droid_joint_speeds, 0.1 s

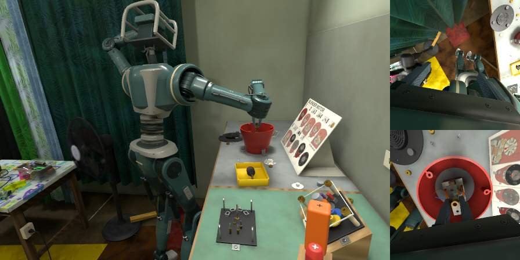R joints 51 58 -50 104 -108 100 3, 444 -320 162, 0 0 -100, 56 -83 0, 22. L joints 6 131 41 114 -31 104 -133, 247 252 523, 0 0 -100, 0 -100 0, 110. Torso joints 470. Base. Camera -627 -983 541, 64 70 -30, 72 -69 -8

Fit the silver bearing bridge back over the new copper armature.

[-0.04, 0.00, -0.02, -0.02, -0.04, -0.06, -0.01, 0.84, 0.00, 0.00, 0.00, 0.00, 0.00, 0.00, 0.00, 0.00, 0.000, 0.000, 0.000, 0.00]
